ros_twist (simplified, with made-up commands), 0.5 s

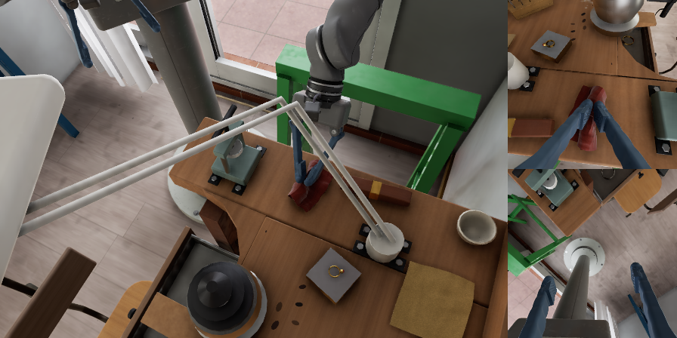R 327 -94 241, 0 0 -100, 20 -98 0, 124. L 629 142 38, 48 -42 -77, -75 -66 -10, 1. Camera 952 -9 731, -48 8 -87, 36 93 -11

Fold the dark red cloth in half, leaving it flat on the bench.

right_twist: {linear: {x: 0.000, y: 0.000, z: 0.000}, angular: {x: 0.00, y: 0.00, z: 0.00}}
right_gripper: {position: 0.124}
left_twist: {linear: {x: -0.009, y: -0.009, z: 0.019}, angular: {x: 0.08, y: -0.14, z: -0.01}}
left_gripper: {position: 0.000}
